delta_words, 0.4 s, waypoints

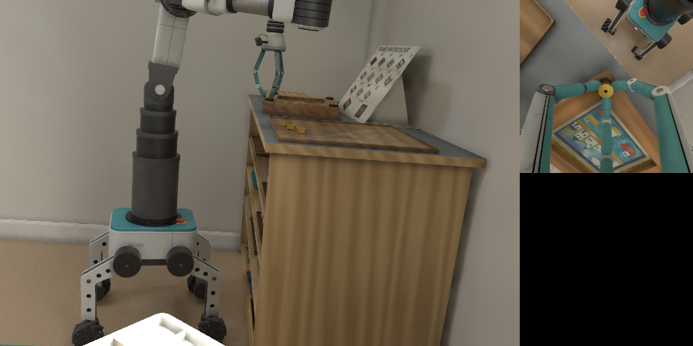R 45 149 1769, 0 100 0, -35 0 94, 18, tips 0 -16 199, 12 8 199, -13 8 199. Base. Camera 1016, 2 23 97, 100 -8 0

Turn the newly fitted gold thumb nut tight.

R right 1 up 1 ccw 14 open 1t500499500i501500500m499500500 B500500500
